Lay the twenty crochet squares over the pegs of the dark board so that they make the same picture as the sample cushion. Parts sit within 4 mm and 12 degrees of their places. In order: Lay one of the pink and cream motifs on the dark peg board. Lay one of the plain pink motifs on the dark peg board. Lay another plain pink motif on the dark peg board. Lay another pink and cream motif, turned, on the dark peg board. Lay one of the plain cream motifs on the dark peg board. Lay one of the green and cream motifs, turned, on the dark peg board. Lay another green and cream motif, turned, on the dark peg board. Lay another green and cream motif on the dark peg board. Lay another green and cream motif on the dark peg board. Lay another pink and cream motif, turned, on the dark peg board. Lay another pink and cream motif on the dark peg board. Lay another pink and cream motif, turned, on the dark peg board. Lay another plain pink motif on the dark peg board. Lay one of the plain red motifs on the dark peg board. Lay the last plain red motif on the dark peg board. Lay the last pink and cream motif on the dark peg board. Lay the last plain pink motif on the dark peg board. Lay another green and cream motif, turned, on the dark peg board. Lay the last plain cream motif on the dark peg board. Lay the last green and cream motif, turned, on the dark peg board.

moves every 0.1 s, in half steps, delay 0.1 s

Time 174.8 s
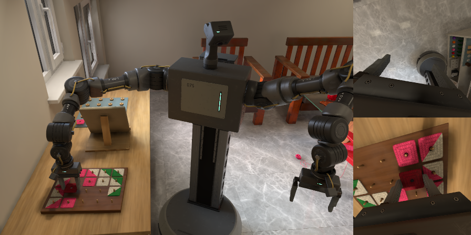C533 R384734470500600500400500496055e389640526 L614690411500600500407500536110e648591456

R500518500
R500516500
R500512500
R500508500500500500510
R498504501500500500509
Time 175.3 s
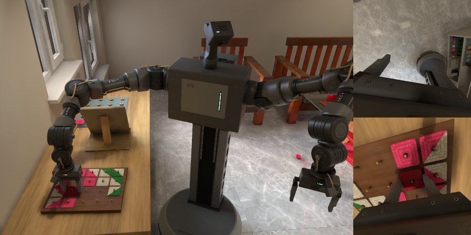C533 R384738470500600500400500496055e389643525 L614690411500600500407500536110e648591456

hold
hold
R500496500500500500504
R500486500
R499474503
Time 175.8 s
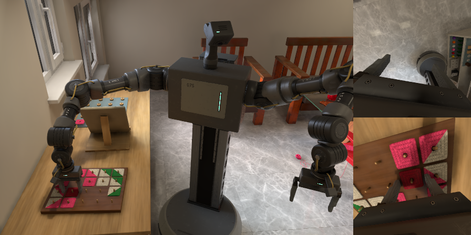C533 R384738470500600500400500496064e390643525 L614690411500600500407500536110e648591456

R494466513
R484464527
R469466548
R457472571500498500500e477474569
R444480596e473480590
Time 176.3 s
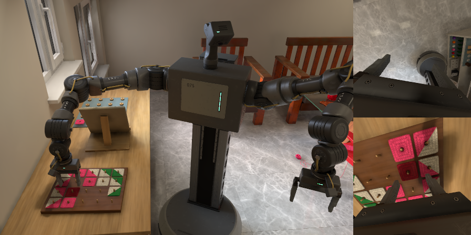C533 R381731475500600500400500496068e387639532 L614690411500600500407500536110e648591456

R438486612
R435494623
R438498624
R443500628
R447500627501498502500
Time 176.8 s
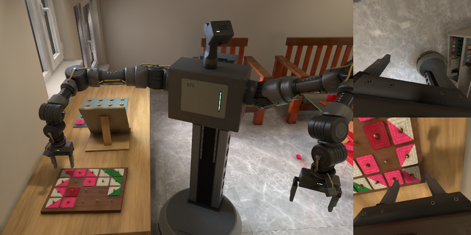C533 R366728502500600499400500495068e381637557 L614690411500600500407500536110e648591455

R451500629
R456500629
R460500633502500499500
R466500634
R473500635
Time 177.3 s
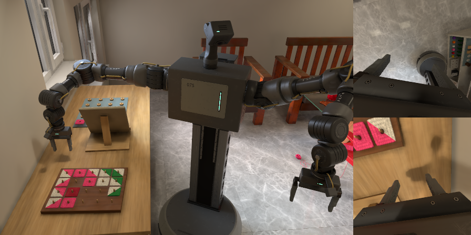C533 R353728535500600500400500494068e382640584 L614690411500600500407500536110e648591456

R479500636
R487500638500498500500
R492500639e543502591
R500500639e544484586
R506500638e545462576
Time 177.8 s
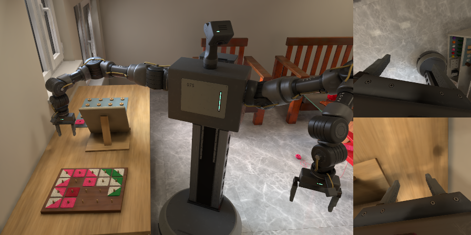C533 R348728569500600499400500493068e390643609 L614690411500600500407500536110e648591456

R517498638e548446569
R529498633e551442567
R543504626
R555512622501498502500
R560522604
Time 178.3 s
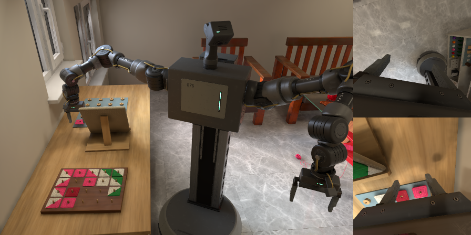C533 R353728603500600500400500493068e403632627 L614690411500600500407500536110e648591456

R562526584
R551528555
R537524536
R519514516
hold
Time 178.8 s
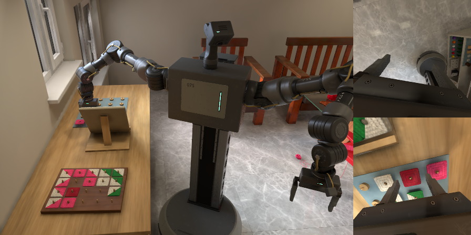C533 R366734622500600500400500492068e415630639 L614690412500600500407500536110e648591456

hold
hold
R499512498499498498500
R499522498
R499526498
R500522500e498520501
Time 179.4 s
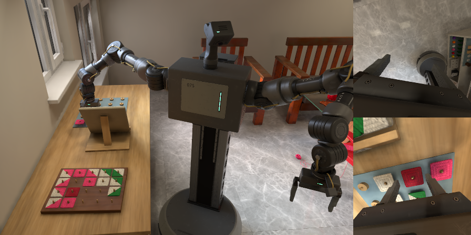C533 R367737623500600500400500491068e414631638 L614690411500600500407500536110e648591456

R500514500e502514503
R501508502500500500472
hold
R500500500
hold
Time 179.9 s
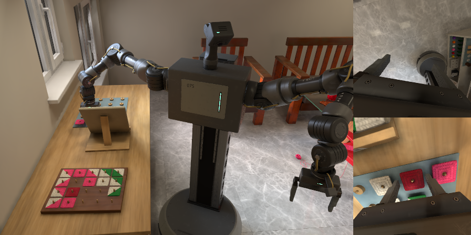C533 R367740623501600500400500491068e414634638 L614690412500600500407500536110e648591456

hold
hold
R500498500
R500486500
R499472498
R492462491
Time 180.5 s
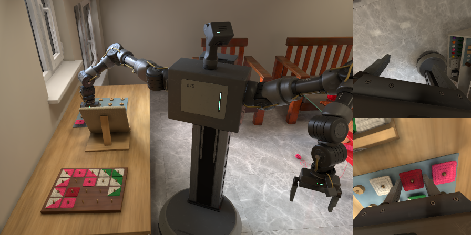C533 R367739623501600500400500491055e414634638 L614690412500600500407500536110e648591456

R480458479
R463460459
R450466442500502500500
R442476418
R441484402
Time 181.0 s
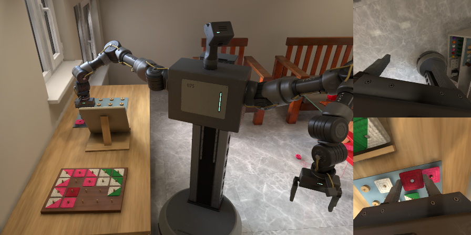C533 R360730616500600500400500492055e410629634 L614690412500600500407500536110e648591456

R446492387
R456498381
R467500375501502502500
R474500375
R483500374
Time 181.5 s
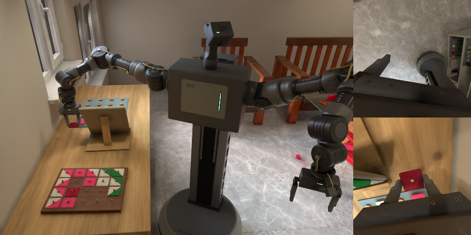C533 R348728588500600500400500493055e396633617 L614690411500600500407500536110e648591456

R491500372
R498500372
R505500372
R513500374
R522500373e473520415
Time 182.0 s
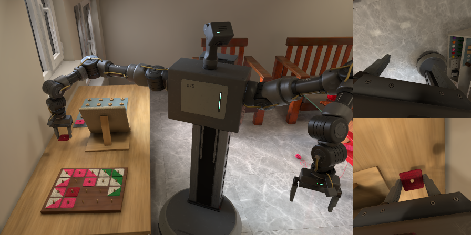C533 R347728556500600500400500493055e386640598 L614690411500600500407500536110e648591456

R532500377499502498500e476514416
R537500378e482512415
R546500382e486510417
R555500383e489500415
R563498385e493490413
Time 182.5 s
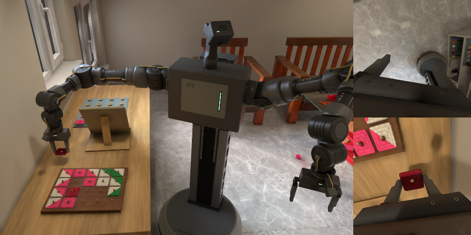C533 R355728525500600500400500494055e381644577 L614690411500600500407500536110e648591456

R566500390500502500500e496478411
R573504393e501468407
R575508401500502500500e507470409
R571512413
R563518428
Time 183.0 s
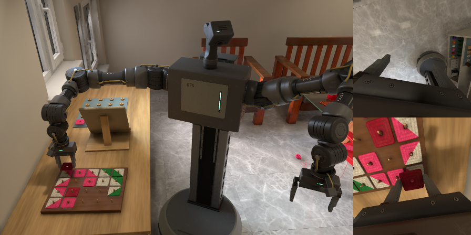C533 R372728498500600500400500495055e381639554 L614690411500600500407500536110e648591456

R548520449
R534518464
R518512484
hold
hold
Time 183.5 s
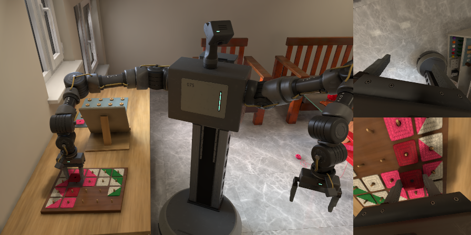C533 R384733485500600500400500495055e384641541 L614690411500600500407500536110e648591455

hold
R498500501500502500500
hold
R500504500
R500510500
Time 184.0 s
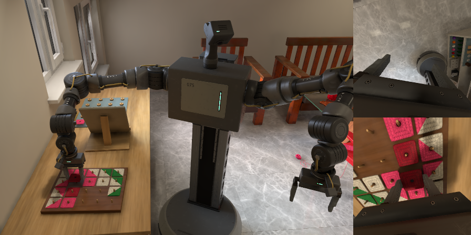C533 R384733486500600500400500496055e384641542 L614690411500600500407500536110e648591455

R500516500
R500520500
R500520500
R500516500
R500512500
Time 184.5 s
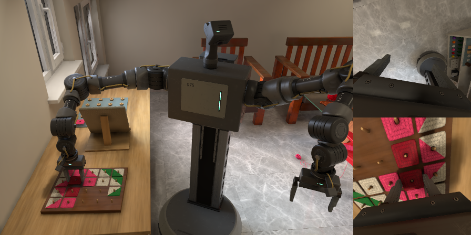C533 R384737485500600500400500496055e384643541 L614690411500600500407500536110e648591455

R500508500500500500510
R500504500500500500509
hold
hold
R500498500500500500504
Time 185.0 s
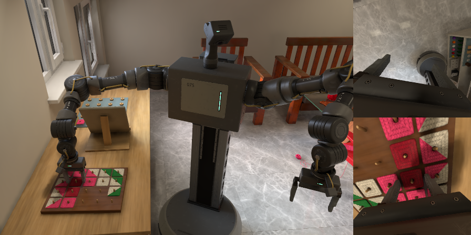C533 R384738485500600500400500496064e384644540 L614690411500600500407500536110e648591455

R500486500
R498472501
R492464510
R480464522
R462468540e491478543
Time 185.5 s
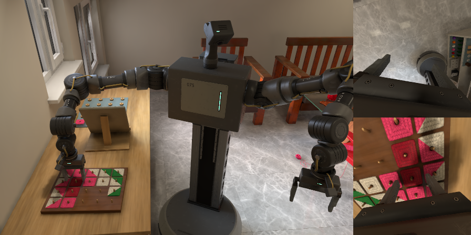C533 R383734486500600500400500496068e383642542 L614690411500600500407500536110e648591455

R445472560e487480558
R432480580e485488575
R426486593500498500500e489494585
R426494608e492500592
R431498612e498502591
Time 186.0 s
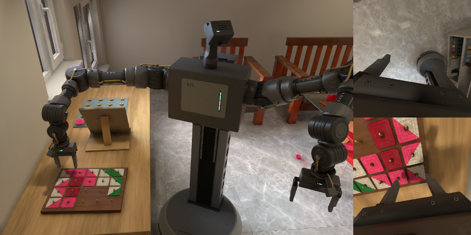C533 R369728502500600500400500496068e381638557 L614690411500600500407500536110e648591455

R436500617
R442500619
R450500623
R457500624
R464500628
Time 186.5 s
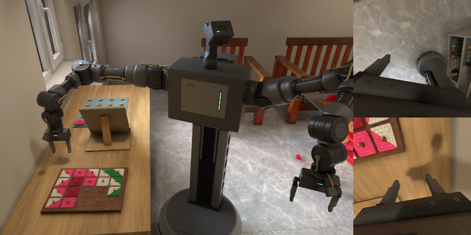C533 R353728531501600500400501495068e381640580 L614690411500600500407500536110e648591456

R469500628
R478500627
R487500631
R499500630e538496587
R510500633e542480587
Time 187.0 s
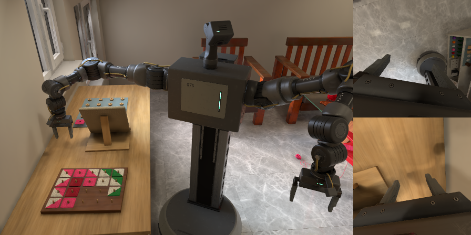C533 R346728563500600500400500495068e388642603 L614690411500600500407500536110e648591456

R519498632e546458582
R527498627e549446575
R534498627e554448572
R539498624500498500500e559466572
R546498622
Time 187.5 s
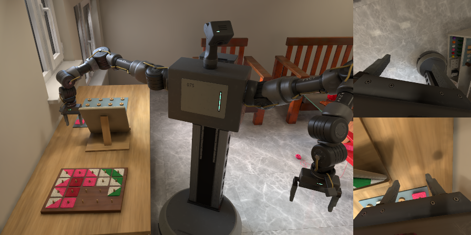C533 R351728596500600500400500495068e399633622 L614690412500600500407500536110e648591456

R550500622
R555502622
R556500620
R560500618e568488552
R561500617e567492548
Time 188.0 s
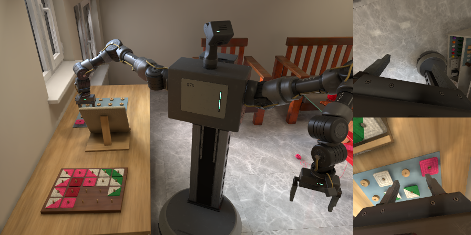C533 R363728626500600500400500494068e415627638 L614690412500600500407500536110e648591456

R563508616
R560514611
R558520601
R550524584
R536526562
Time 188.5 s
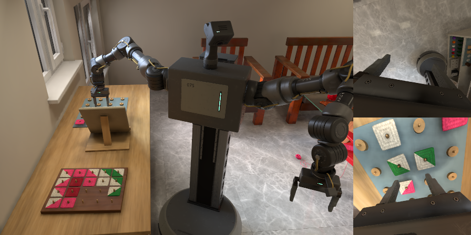C533 R378730655500600500400500495068e429627648 L614690412500600500407500536110e648591456

R525524541
R513514520
hold
R500500500
hold
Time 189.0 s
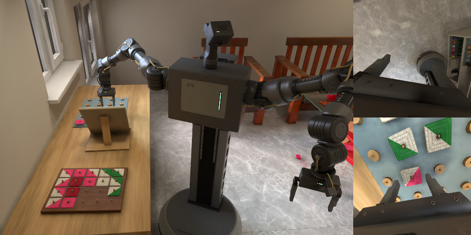C533 R383735665500600500400500495068e433630651 L614690412500600500407500536110e648591456

hold
R500512500
R500522500
R499526498
R500520500
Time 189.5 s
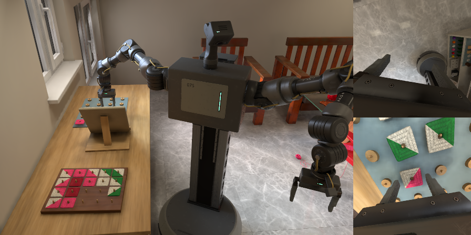C533 R383737664500600500400500495068e433631651 L614690412500600500407500536110e648591456

R500514500
R501508502501500502472
hold
R500502500500500500500
R500500500
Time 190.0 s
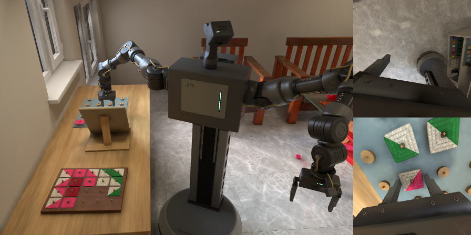C533 R383740664500600500400500494056e433634651 L614690411500600500407500536110e648591456

hold
hold
R500498500
R500486500
R499472498
R493462488
